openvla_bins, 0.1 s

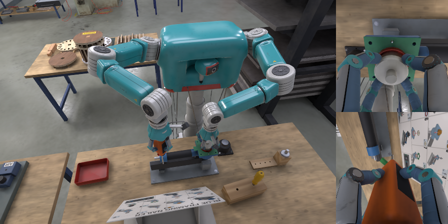R -26 121 679, 3 68 73, -71 53 -46, 35, tips 0 -23 122, 24 0 122, 0 25 122, -24 0 122. L 188 152 872, 5 68 73, -60 61 -52, 46, tips 0 29 123, 30 0 123, 0 -31 123, -29 0 123. Base. Camera 962, -5 -68 -73

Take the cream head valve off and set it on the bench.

128 128 128 128 128 128 40 128 128 128 128 128 128 128 128 128 128 128 128 130 123 123 128 128 128 63 128 128 128 128 128 128 128 128 128 128 128 128 128 128 128
